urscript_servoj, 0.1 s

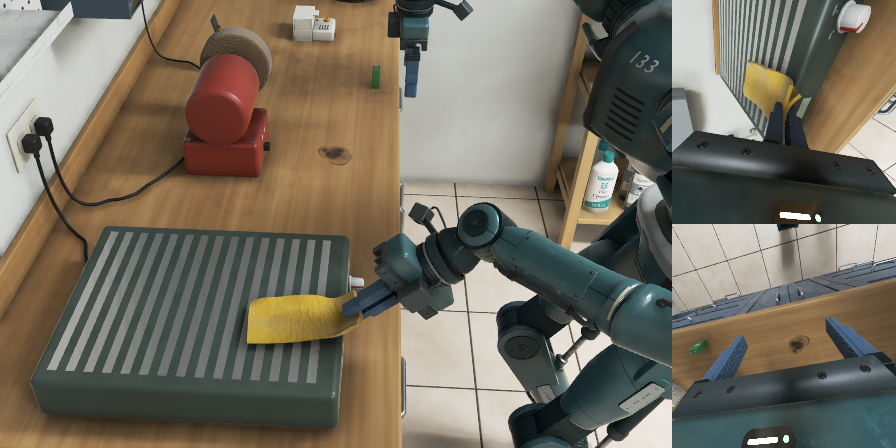R joints 101 51 -89 109 -80 97 -122, 429 -217 171, 0 0 -100, 0 100 0, 110. L joints 73 77 -85 126 -148 59 -18, 505 324 99, 77 6 -63, -63 -5 -77, 5. Torso joints 381. Camera 487 1044 818, 5 -78 -62, -100 -6 0
servoj([1.7673, 0.8965, -1.5453, 1.8974, -1.3956, 1.7000, -2.1275]) # right
rq_move(0) # right
servoj([1.2792, 1.3359, -1.4876, 2.1993, -2.5756, 1.0217, -0.3204]) # left
rq_move(244) # left
set_torso([0.381])

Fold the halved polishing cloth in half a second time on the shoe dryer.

servoj([1.7668, 0.8966, -1.5455, 1.8964, -1.3959, 1.6997, -2.1286]) # right
servoj([1.3375, 1.3017, -1.4656, 2.1435, -2.3816, 1.0805, -0.4426]) # left
rq_move(255) # left
